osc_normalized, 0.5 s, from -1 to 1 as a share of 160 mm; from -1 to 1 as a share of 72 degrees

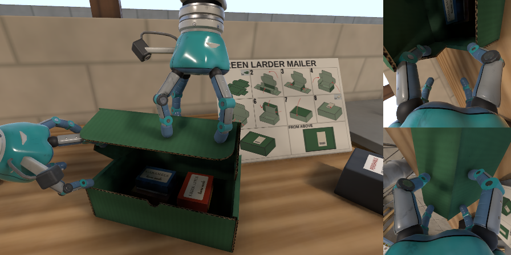R 425 37 959, -18 1 -98, 65 -74 -13, 85, tips 0 -49 123, 56 0 122, 0 49 123, -51 0 123. L 430 252 886, 80 -22 -55, -59 -46 -67, 93, tips 0 55 123, 47 0 124, 0 -52 123, -52 0 123. Base. Head 7 25. Camera 167 12 1077, 90 12 -42, 13 -99 0

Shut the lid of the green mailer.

[0.003, 0.000, 0.003, -0.002, -0.001, 0.003, 0.05, 0.000, 0.086, -0.010, -0.095, 0.000, -0.005, 0.000, -0.128, -0.016, 0.112, 0.000, -0.011, 0.563, -0.041, 0.131, 0.095, 0.240, -0.173, -0.43, 0.000, -0.023, -0.005, 0.029, 0.000, -0.007, 0.000, 0.000, 0.000, 0.000, 0.000, 0.000, 0.000, 0.000, 0.000, 0.000, 0.000]
